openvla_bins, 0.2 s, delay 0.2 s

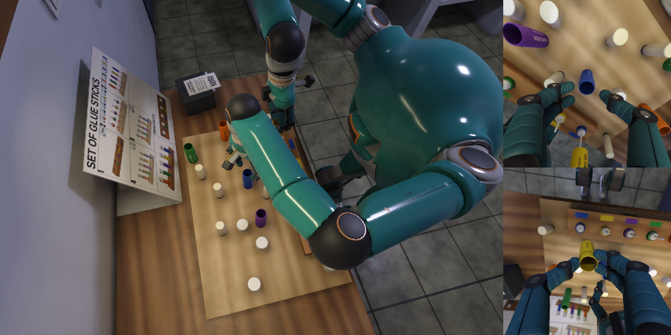R 68 -122 737, 2 50 87, 38 80 -46, 18, tips 0 -18 145, 12 17 146, -12 17 146. L -12 1 764, 2 49 87, -79 -52 31, 36, tips 0 27 145, 12 -26 147, -12 -26 147. Base. Camera 780, -1 -49 -87

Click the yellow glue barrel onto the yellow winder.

134 146 148 129 129 127 6 128 131 127 128 127 128 128 127 127 128 128 128 128 128 128 74 128 128 128 128 128 128 128 128 128 128 128 128
